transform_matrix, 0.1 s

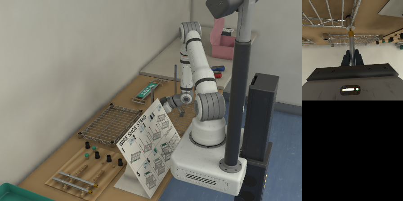R 461 -275 116, 83 22 -51, -26 97 0, 15. Base. Camera -276 1255 1196, 37 -77 -51, -91 -42 -3
matrix: -0.495 -0.256 0.830 0.461 -0.130 0.967 0.221 -0.275 -0.859 0.002 -0.512 0.116; gripper: 0.015
base: 0.000 0.000 0.000

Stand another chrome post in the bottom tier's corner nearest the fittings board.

matrix: -0.494 -0.257 0.831 0.461 -0.130 0.966 0.221 -0.275 -0.860 0.002 -0.511 0.112; gripper: 0.000
